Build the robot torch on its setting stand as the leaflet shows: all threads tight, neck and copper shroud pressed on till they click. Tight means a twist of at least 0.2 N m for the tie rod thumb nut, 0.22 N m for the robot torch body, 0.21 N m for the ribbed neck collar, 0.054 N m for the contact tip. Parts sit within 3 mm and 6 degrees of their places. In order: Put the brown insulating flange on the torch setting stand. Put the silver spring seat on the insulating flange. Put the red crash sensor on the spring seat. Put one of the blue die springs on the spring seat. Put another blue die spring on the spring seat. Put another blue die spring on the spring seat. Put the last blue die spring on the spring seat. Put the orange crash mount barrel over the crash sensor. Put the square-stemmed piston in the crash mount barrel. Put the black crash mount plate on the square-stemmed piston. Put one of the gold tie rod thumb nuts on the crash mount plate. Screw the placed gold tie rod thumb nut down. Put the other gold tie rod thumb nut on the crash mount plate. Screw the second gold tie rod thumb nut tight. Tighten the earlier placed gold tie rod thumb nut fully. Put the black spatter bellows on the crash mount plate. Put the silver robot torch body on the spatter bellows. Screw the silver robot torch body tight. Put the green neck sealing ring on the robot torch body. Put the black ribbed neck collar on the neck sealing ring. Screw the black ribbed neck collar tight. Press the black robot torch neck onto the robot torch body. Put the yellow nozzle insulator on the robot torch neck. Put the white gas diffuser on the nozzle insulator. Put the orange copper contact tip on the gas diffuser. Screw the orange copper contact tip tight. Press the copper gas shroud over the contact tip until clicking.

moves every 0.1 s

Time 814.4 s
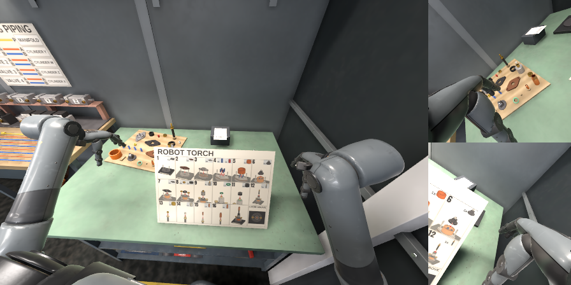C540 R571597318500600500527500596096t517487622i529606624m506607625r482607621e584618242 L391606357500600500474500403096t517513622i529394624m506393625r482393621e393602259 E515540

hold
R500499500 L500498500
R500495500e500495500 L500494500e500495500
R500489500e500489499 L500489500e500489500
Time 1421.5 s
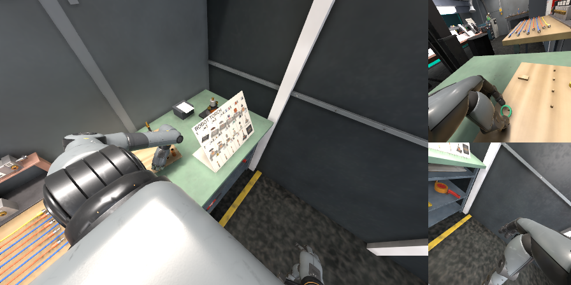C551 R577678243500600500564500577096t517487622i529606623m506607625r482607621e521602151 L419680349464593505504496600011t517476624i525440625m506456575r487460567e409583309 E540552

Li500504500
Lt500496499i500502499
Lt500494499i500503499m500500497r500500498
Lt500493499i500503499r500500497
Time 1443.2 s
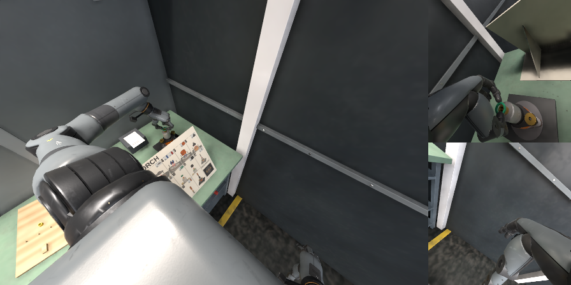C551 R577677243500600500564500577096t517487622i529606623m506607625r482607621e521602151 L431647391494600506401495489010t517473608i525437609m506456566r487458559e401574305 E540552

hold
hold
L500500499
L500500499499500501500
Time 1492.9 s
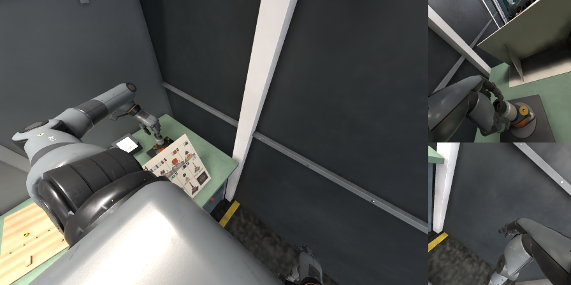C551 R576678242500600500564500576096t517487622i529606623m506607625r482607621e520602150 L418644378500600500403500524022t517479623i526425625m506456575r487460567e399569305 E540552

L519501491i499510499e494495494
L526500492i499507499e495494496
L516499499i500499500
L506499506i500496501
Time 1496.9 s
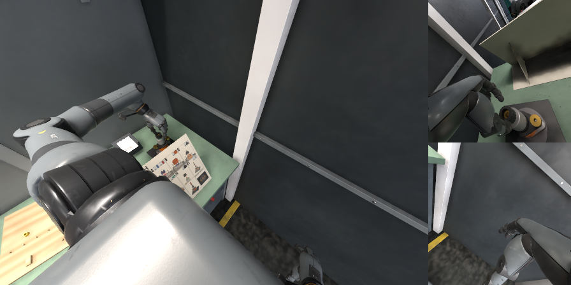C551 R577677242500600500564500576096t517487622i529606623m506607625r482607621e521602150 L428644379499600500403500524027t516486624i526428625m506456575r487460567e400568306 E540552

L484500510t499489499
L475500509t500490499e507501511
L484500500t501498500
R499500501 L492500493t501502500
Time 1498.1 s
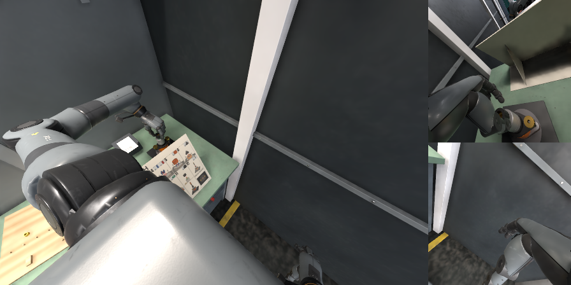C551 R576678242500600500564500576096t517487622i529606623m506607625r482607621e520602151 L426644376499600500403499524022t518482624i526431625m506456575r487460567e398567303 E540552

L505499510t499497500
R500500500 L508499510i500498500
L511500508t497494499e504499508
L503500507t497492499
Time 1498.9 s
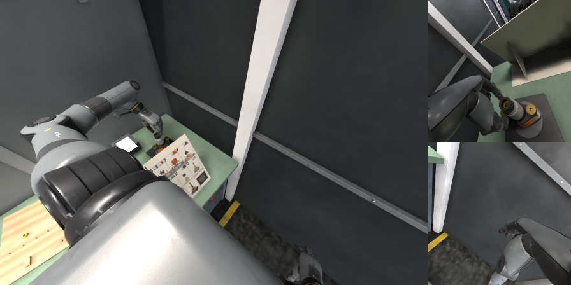C551 R576677242500600500564500576096t517487622i529606623m506607625r482607621e520602150 L421644381500600500403500524019t516476623i526424625m506456575r487460567e401568308 E540552

R500500500 L493501489
L491501490i500505500
L488500493i499506500
R499500501 L497501494i499508499
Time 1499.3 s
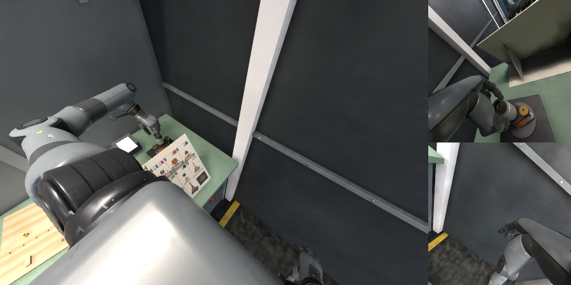C551 R576678242500600500564500576096t517487622i529606623m506607625r482607621e520602150 L418644378500600500403500524022t516478623i526424626m506456575r487460567e399567306 E540552

L518501491i499509499e494493493
L528500492i499507499
R501500499 L518499500i500500499
L507499507i500497500
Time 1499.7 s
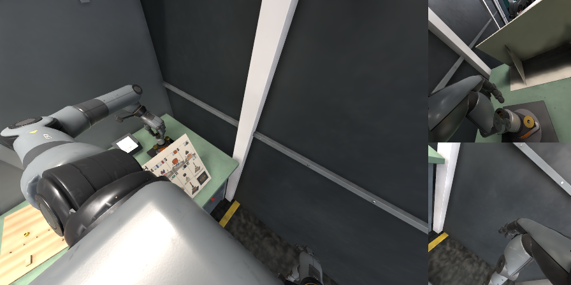C551 R576678242500600500564500576096t517487622i529606623m506607625r482607621e520602151 L426644376499600500403499524022t518482624i526431624m506456575r487460567e398565304 E540552

L505500510t500497500
L508500510t499496500i500498501
L511500507t498494500
R501500500 L511500504
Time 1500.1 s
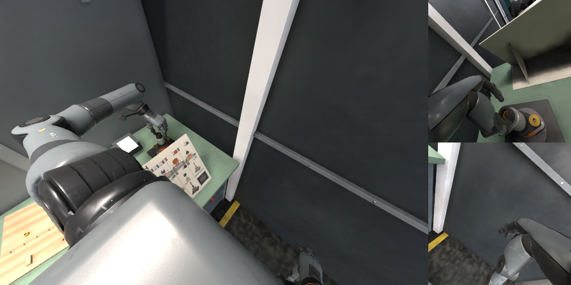C551 R577677242500600500564500576096t517487622i529606623m506607625r482607621e521602150 L428644379499600500403499524029t519487624i526428625m506456575r487460567e400566306 E540552

L509500502t497489499
L507500502500501499500t496486499
L506500502t496483498
Lt496481498
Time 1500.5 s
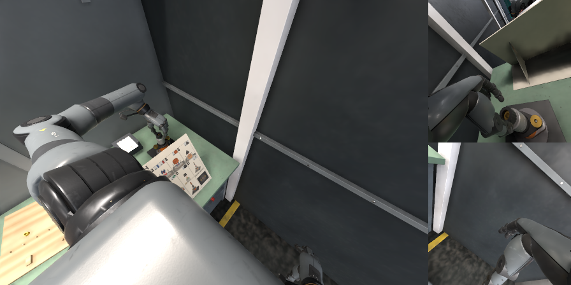C551 R577677242500600500564500576096t517487622i529606623m506607625r482607621e521602150 L429644379499600499403499524030t518489624i526428625m506456575r487460567e401567307 E540552

Lt496480497
L499500503t496478497
L490500506t497477496
L491499507t497479496
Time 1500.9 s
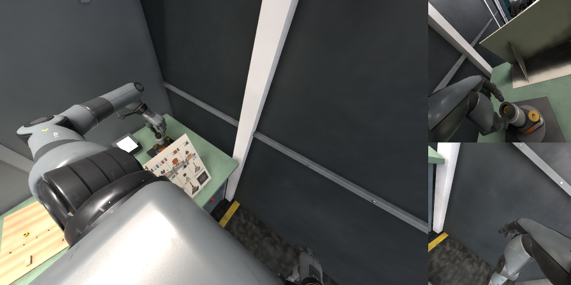C551 R577677242500600500564500576096t517487622i529606623m506607625r482607621e521602150 L425644381500600500403500524014t514473622i526428625m506456575r487460567e401567307 E540552

L496499503t500486497
Lt501494499
R499500500 L498499498t502499500
Lt502502501
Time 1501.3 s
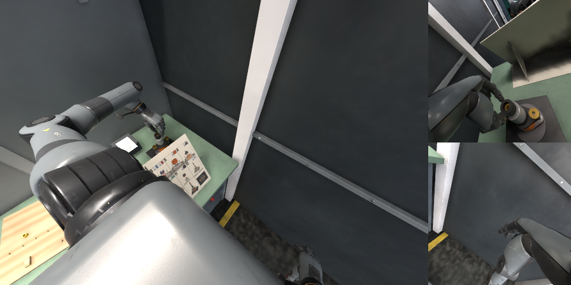C551 R576677242500600500564500576096t517487622i529606623m506607625r482607621e521602150 L424644381500600500403500525009t514467621i526428625m506456575r487460567e401568308 E540552

Lt503504501
L500500499t503506501
Lt503506501
L500500500t502506501
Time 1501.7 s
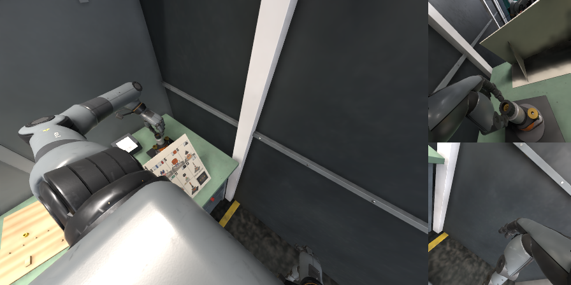C551 R576678242500600500564500576096t517487622i529606623m506607625r482607621e520602150 L424644381500600500403500525016t517474623i526428625m506456575r487460567e401568308 E540552

L495500503t502506501
R501500499 L490500506t500504501
L491500503
R500500500 L495501496t499501500
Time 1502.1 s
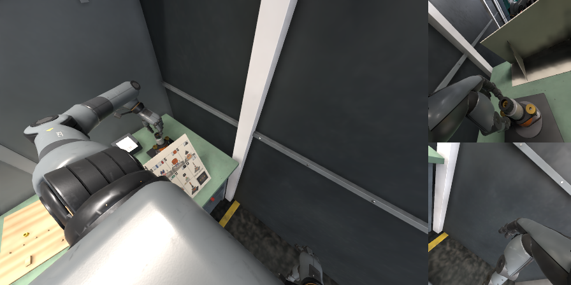C551 R576678242500600500564500576096t517487622i529606623m506607625r482607621e520602150 L421644382500600500403500525023t517479624i526423626m506456575r487460567e401568309 E540552

L496501492
L493501491i499506499e494493493
L491500492i500507499
L489500494i499509498
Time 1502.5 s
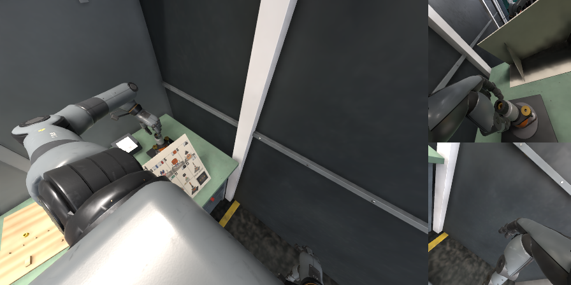C551 R576678242500600500564500576096t517487622i529606623m506607625r482607621e520602150 L419644378500600500403500525023t517479624i526423626m506456575r487460567e399566307 E540552

L503501492i499510498
L524501489i499510498
L525500493
L512499503i500498501
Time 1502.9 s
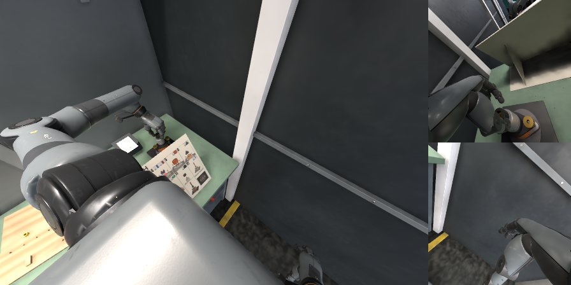C551 R577678242500600500564500576096t517487622i529606623m506607625r482607621e521602150 L426644376499600500403500525021t517483624i525433624m506456575r487460567e398565304 E540552

L505499508i500496502
L505500510t499496499
L509500510t497494499i500498500
R501500500 L512500507t497493499
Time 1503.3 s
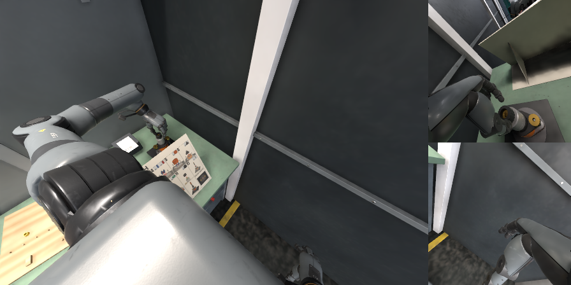C551 R577677242500600500564500576096t517487622i529606623m506607625r482607621e521602150 L428644379500600499403500525027t518486624i526429625m506456575r487460567e400567306 E540552

L504499505t497490499
L492499506t497487499
L490499506t498487499e504500507
L494500503t500492499
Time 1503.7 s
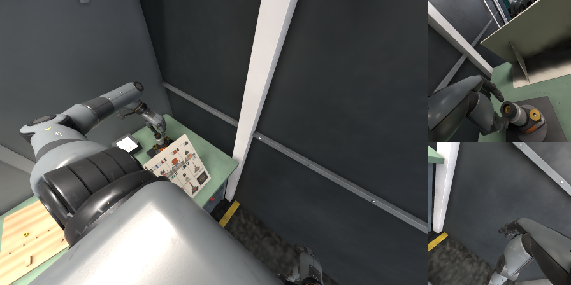C551 R576678242500600500564500576096t517487622i529606623m506607625r482607621e520602150 L425644381500600499403500525016t515475623i526428625m506456575r487460567e401568308 E540552

L497500500t501500500
R499500500 Lt502504500
L498500499t501505501
R500500501
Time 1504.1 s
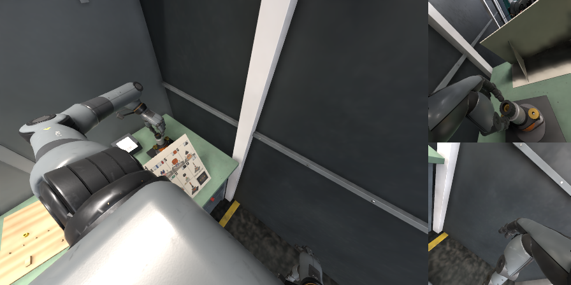C551 R576678242500600500564500576096t517487622i529606623m506607625r482607621e520602150 L424644381500600500403500525019t516478623i526428625m506456575r487460567e401567309 E540552

L500500500t500502500
L494500502
L486500505
R500500499 L488500502
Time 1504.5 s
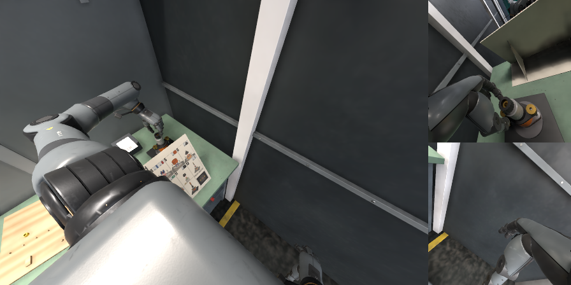C551 R576678242500600500564500576096t517487622i529606623m506607625r482607621e520602150 L421644382500600500403500525023t516479623i526423625m506456575r487460567e402568309 E540552

L494500495
L495500491i499507499
L493500490i499508499
L491500492i499509499
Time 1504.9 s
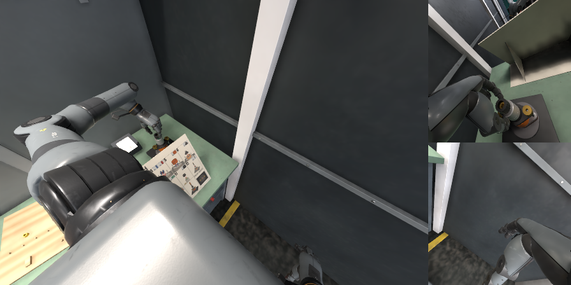C551 R576678242500600500564500576096t517487622i529606623m506607625r482607621e520602150 L420644379500600500403500524024t516479623i526422625m506456575r487460567e400567307 E540552

L488501494i499511499
L502501493i499511499
L524501490i499512498e493492491
L525500494
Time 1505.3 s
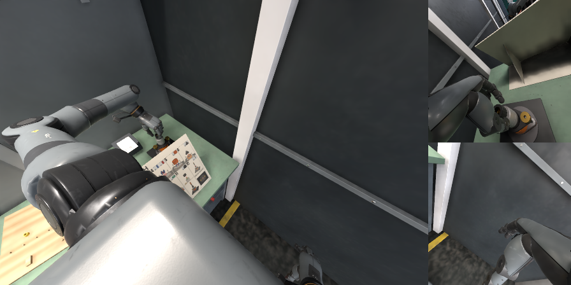C551 R577678242500600500564500576096t517487622i529606623m506607625r482607621e521602150 L425645375500600500403500525018t516479623i525434624m506456575r487460567e398565304 E540552

L513499502i500498500
L505499508i500494501
L506500510
R500500500 L509500509t499496500
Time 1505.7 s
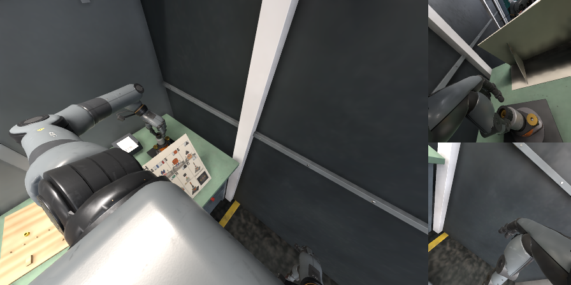C551 R577678242500600500564500576096t517487622i529606623m506607625r482607621e521602150 L427644379500600499403500525024t517484624i526429625m506456575r487460567e399566306 E540552

L510500505t499495500
L503499505t499492500
L491499506t498489499
L489500505t498489499
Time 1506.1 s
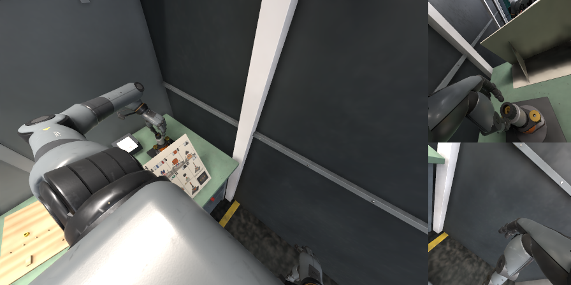C551 R576678242500600500564500576096t517487622i529606623m506607625r482607621e520602150 L425644381500600500403500525019t516478624i526429625m506456575r487460567e401567308 E540552

L494501502t500495499
L497500500t501501500
Lt501504500
R500500500
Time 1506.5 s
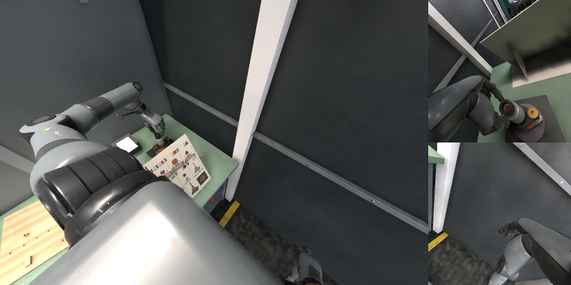C551 R576678242500600500564500576096t517487622i529606623m506607625r482607621e520602150 L424644381500600500403500525019t517478623i526429625m506456575r487460567e401567308 E540552

hold
L500500500500499500500t500502500i500498500
L498501497500493500500
L497503493500485500500
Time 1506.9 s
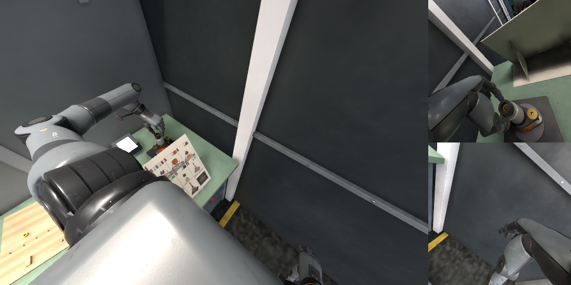C551 R576678242500600500564500576096t517487622i529606623m506607625r482607621e520602150 L423645380500600499401500517022t517480623i526427625m506456575r487460567e400567307 E540552

L497503492500479500500e486490481
L498500496500476500500
L499499499500479500500
L500500500500484500500
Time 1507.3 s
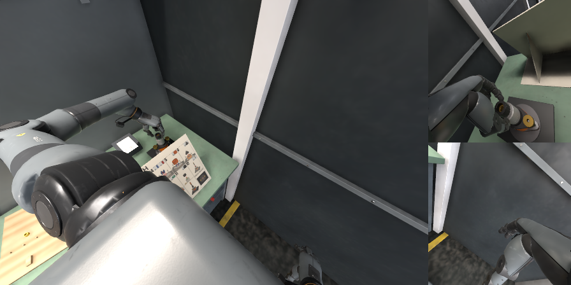C551 R576678242500600500564500576096t517487622i529606623m506607625r482607621e520602151 L423645379500600499401500485022t517480623i526427625m506456575r487460567e395563299 E540552

L500500501501491500500
hold
L500500500500499500500
hold
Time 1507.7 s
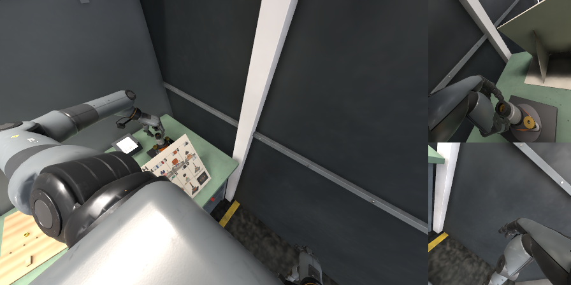C551 R576678242500600500564500576096t517487622i529606623m506607625r482607621e520602150 L423645379500600499402500479022t517480623i526427625m506456575r487460567e394562297 E540552

hold
Lt500499500
Lt500495500i500504500
hold
Lt500496500i500504500
Lt500497500i500499500
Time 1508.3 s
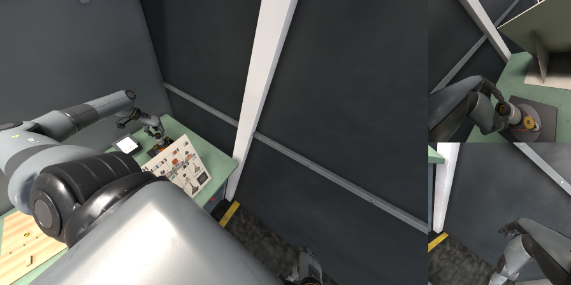C551 R576678242500600500564500576096t517487622i529606623m506607625r482607621e520602150 L423645379500600499402500479016t517475623i526430625m506456575r487460567e393562297 E540552

Lt500497500
Lt500497500
Lt500499500i500503500
Lt501486496i499516496m500500498r500500498
Lt503474491i498527491m500500497r500500497
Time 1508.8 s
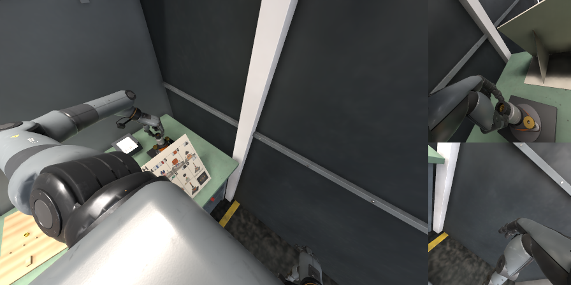C551 R576678242500600500564500576096t517487622i529606623m506607625r482607621e520602150 L423645379500600499402500479013t517473623i526431625m506456575r487460566e394562297 E540552

Lt504468487i498531487m500500497r500500497
L500500500m500500497r500500497
Lt506468487i498532486m500500497r500500497
Lm500500497r500500497
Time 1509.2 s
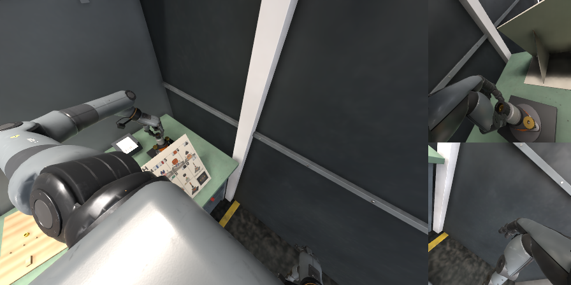C551 R576678242500600500564500576096t517487622i529606623m506607625r482607621e520602150 L423645379500600499402500479010t515471623i525432624m506456570r487460562e394563297 E540552

Lm500500497r500500497
hold
L500500500500504500500m500500497r500499498
L500500500500508500500
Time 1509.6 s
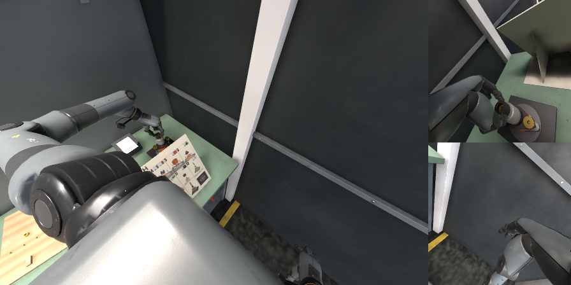C551 R576678242500600500564500576096t517487622i529606623m506607625r482607621e520602150 L423645379500600499402500482010t515471623i525432624m506456567r487460559e394563297 E540552

L500500500500511500500t507469487m500500497r500499498
L501500500500512500500
L501500500500512500500
L501500499500511500500m500499499r500498499
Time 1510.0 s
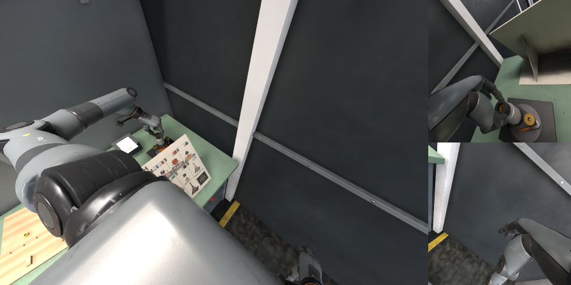C551 R576678242500600500564500576096t517487622i529606623m506607625r482607621e520602150 L423645379500600500400500498010t517471623i525432624m506456564r487459557e396565301 E540552

L500500499500511500500e505500510
L500500499500512500500
L501500499499510500500
L501500499499506500500
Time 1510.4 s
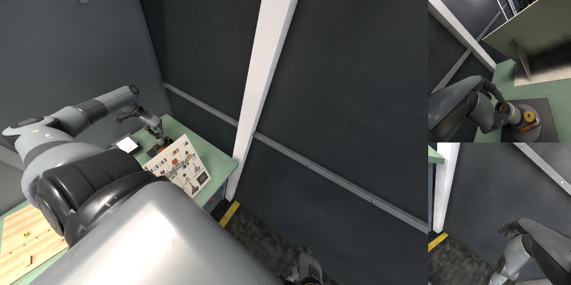C551 R576678242500600500564500576096t517487622i529606623m506607625r482607621e520602150 L423645379500600499401500514011t518471623i525432624m506455564r486457556e398565304 E540552

L500500499500505500500
L500500499500505500500
L500500499500504501500
L500500499500504500500
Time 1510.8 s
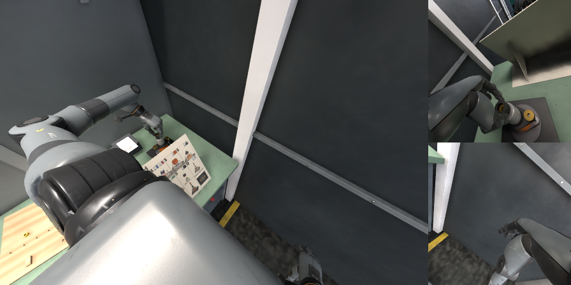C551 R576678242500600500564500576096t517487622i529606623m506607625r482607621e520602150 L423645379500600499402500519011t518471623i525432624m506455564r486457556e399566306 E540552

L500500499500505500500
L500500499500505500500
L500500499500504500500
L500500499500504500500
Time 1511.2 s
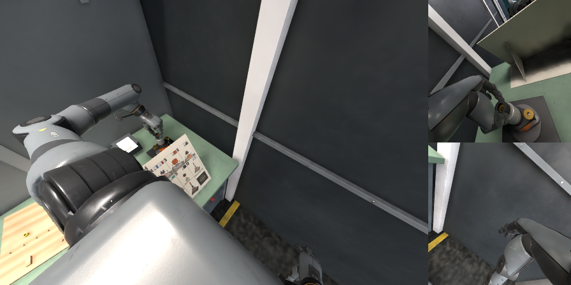C551 R576678242500600500564500576096t517487622i529606623m506607625r482607621e520602150 L423645379500600500403500525011t519471623i525432624m506455564r486457556e400567307 E540552

L500500499500505500500
L500500499500505500500t502469487
L500500499500504500500
L500500499500504500500
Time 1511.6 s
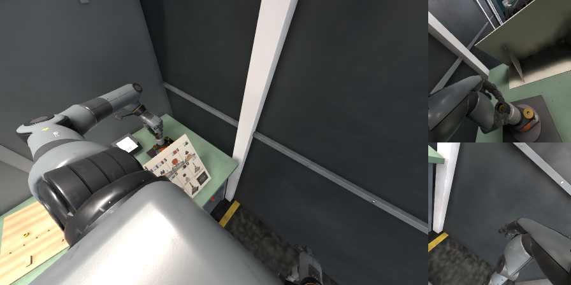C551 R576678242500600500564500576096t517487622i529606623m506607625r482607621e520602150 L423645379500600500405500530011t519471623i525432624m506455564r486457556e400567308 E540552

L500500500500499500500
hold
hold
hold
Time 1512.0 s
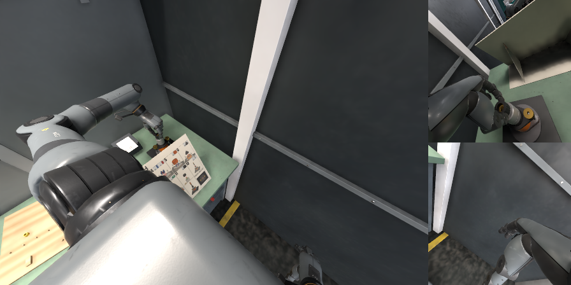C551 R576678242500600500564500576096t517487622i529606623m506607625r482607621e520602150 L423645379500600500404500529011t518471623i525432624m506455564r486457556e400567308 E540552

hold
L500500499500503500500
L500500499500504500500
L500500500500505500500
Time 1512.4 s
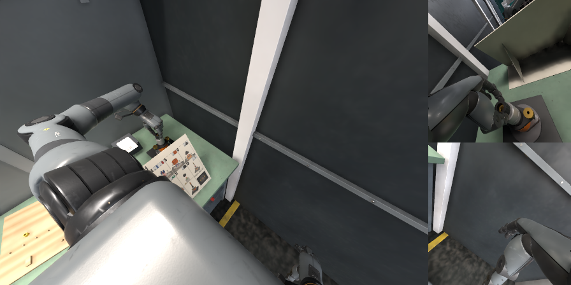C551 R576678242500600500564500576096t517487622i529606623m506607625r482607621e520602150 L423645379500600500405500532011t518471623i525432624m506455564r486457556e401567308 E540552

L500500500500506500500
L500500499500505500500t501469487
L500500499500504500500
hold
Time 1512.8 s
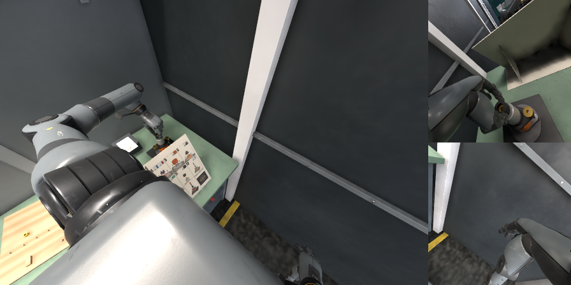C551 R576678242500600500564500576096t517487622i529606623m506607625r482607621e520602150 L423645379500600500407500537011t518471623i525432624m506455564r486457556e402568309 E540552

hold
Lt501476492i498524491
Lt500492498i499509498
Lt500501500i500499500
Lt500501500i500499500
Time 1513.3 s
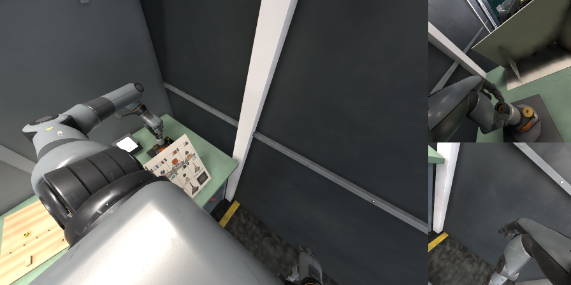C551 R576678242500600500564500576096t517487622i529606623m506607625r482607621e520602150 L423645379500600500407500537014t517473623i526431625m506455564r486457556e402568309 E540552

Lt500501500i500498500
Lt500501500i500498500
Lt500506500i500496500m500500502r500501502
Lt500508500i501496500m500501506r500501505
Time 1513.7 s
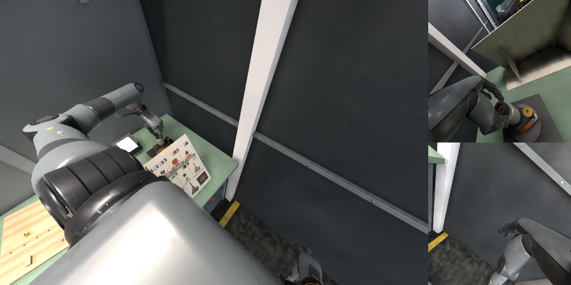C551 R576678242500600500564500576096t517487622i529606623m506607625r482607621e520602150 L423645379500600500407500538019t517477623i526427625m506455565r486457557e402568309 E540552

Lt500506500i500498500m500500506r500501505
Li500501500m500500506r500501505
Lm500500505r500501505
Li500501500m500501504r500501504
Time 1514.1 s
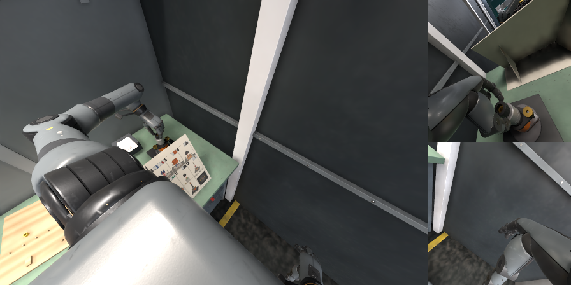C551 R576678242500600500564500576096t517487622i529606623m506607625r482607621e520602150 L423645379500600500407500538023t517481623i526427625m506456573r487459564e402568309 E540552

Lm500500503r500501503
hold
hold
L500496500
L500491500
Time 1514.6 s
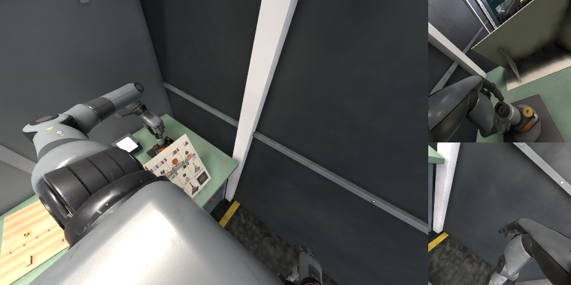C551 R576678242500600500564500576096t517487622i529606623m506607625r482607621e520602150 L423645379500600500407500538023t517481623i526427625m506456575r487460566e402568309 E540552

L500487500
L500486500
L501490500
L500495500
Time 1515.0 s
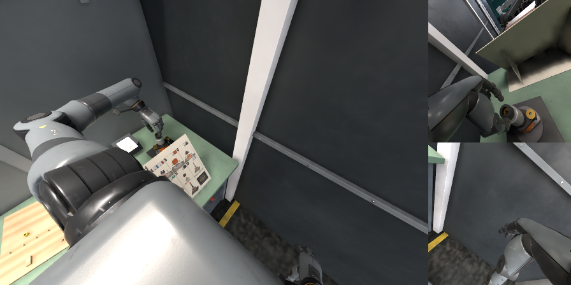C551 R576678242500600500564500576096t517487622i529606623m506607625r482607621e520602150 L423640379500600500407500538023t517481623i526427625m506456575r487460566e400565309 E540552

L500498500
hold
hold
Lt499501501i500498501m500500501
Lt499507502i501490502m500499512
